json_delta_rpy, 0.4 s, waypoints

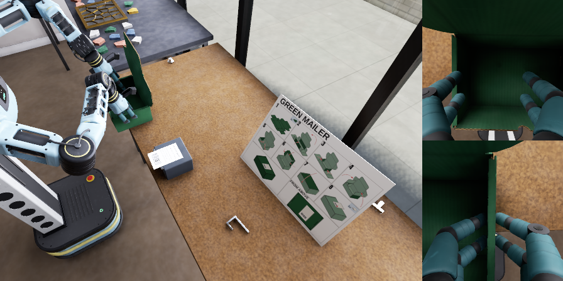R 475 -123 842, 28 -1 -96, -2 -100 0, 3, tips 19 -10 128, 19 9 128, -19 9 128, -19 -12 128. L 486 59 890, 30 -1 -95, -3 -100 0, 83, tips 19 50 131, 19 -50 131, -19 -50 131, -19 51 131. Base. Camera 398 -933 1629, 31 53 -79, 86 -51 -1

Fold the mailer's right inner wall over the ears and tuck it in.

{"right": {"position": {"x": 41.7, "y": -14.9, "z": 0.4}, "rotation": {"roll": 0.0, "pitch": 0.0, "yaw": -0.1}, "grip": 0.00, "thumb": {"thumb_x": 0.0, "thumb_y": 19.0, "thumb_z": -10.0}, "index": {"index_x": 0.0, "index_y": -27.1, "index_z": -18.0}, "middle": {"middle_x": 0.0, "middle_y": -26.1, "middle_z": -17.0}, "ring": {"ring_x": 0.0, "ring_y": 19.9, "ring_z": -10.9}}, "left": {"position": {"x": -17.1, "y": 24.7, "z": 28.1}, "rotation": {"roll": 0.2, "pitch": 2.7, "yaw": -0.1}, "thumb": {"thumb_x": 0.0, "thumb_y": 0.2, "thumb_z": 0.0}, "index": {"index_x": 0.0, "index_y": -0.3, "index_z": 0.0}, "middle": {"middle_x": 0.0, "middle_y": -0.1, "middle_z": -0.2}, "ring": {"ring_x": 0.0, "ring_y": -0.5, "ring_z": 0.1}}, "base": {"forward": 0.1, "left": -0.1, "turn_left": 0.0}}
